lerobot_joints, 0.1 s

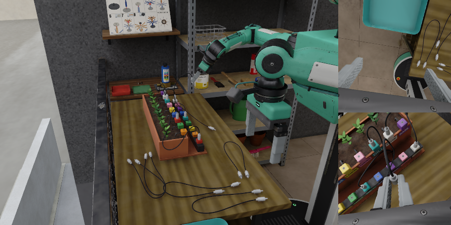R joints 112 91 -115 129 55 -76 73, 491 -493 1053, 49 -28 -83, -49 -87 0, 13. L joints 120 58 -107 95 -74 98 -144, 580 380 1201, 0 0 -100, 0 -100 0, 110. Torso joints 684. Base. Camera 902 882 1569, -17 -88 -45, -98 20 -2
{"right_j1.pos": 112.0, "right_j2.pos": 90.8, "right_j3.pos": -115.0, "right_j4.pos": 129.4, "right_j5.pos": 55.1, "right_j6.pos": -76.1, "right_j7.pos": 73.1, "right_grip.pos": 11, "left_j1.pos": 120.2, "left_j2.pos": 58.1, "left_j3.pos": -106.5, "left_j4.pos": 95.2, "left_j5.pos": -73.7, "left_j6.pos": 97.9, "left_j7.pos": -144.1, "left_grip.pos": 100, "t1.pos": 684.3, "forward.pos": 0.0, "left.pos": 0.0, "turn_left.pos": 0.0}

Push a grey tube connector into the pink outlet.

{"right_j1.pos": 106.4, "right_j2.pos": 87.0, "right_j3.pos": -118.1, "right_j4.pos": 123.1, "right_j5.pos": 45.7, "right_j6.pos": -70.6, "right_j7.pos": 82.3, "right_grip.pos": 0, "left_j1.pos": 120.2, "left_j2.pos": 58.1, "left_j3.pos": -106.5, "left_j4.pos": 95.2, "left_j5.pos": -73.7, "left_j6.pos": 97.9, "left_j7.pos": -144.1, "left_grip.pos": 100, "t1.pos": 684.3, "forward.pos": 0.0, "left.pos": 0.0, "turn_left.pos": 0.0}
